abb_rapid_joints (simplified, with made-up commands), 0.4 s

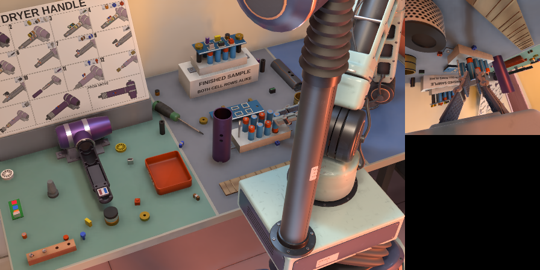R joints 49 45 -8 131 75 62 3, 368 -105 86, 53 63 -56, -77 64 0, 16. Torso joints 345. Base. Camera -633 562 1125, 67 -29 -68, -39 -92 0
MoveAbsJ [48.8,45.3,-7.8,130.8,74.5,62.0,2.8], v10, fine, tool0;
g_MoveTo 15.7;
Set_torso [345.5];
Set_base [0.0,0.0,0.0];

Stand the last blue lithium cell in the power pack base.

MoveAbsJ [49.0,46.5,-7.6,130.3,75.0,61.7,2.0], v20, fine, tool0;
g_MoveTo 0.0;
Set_base [-0.1,0.0,0.0];
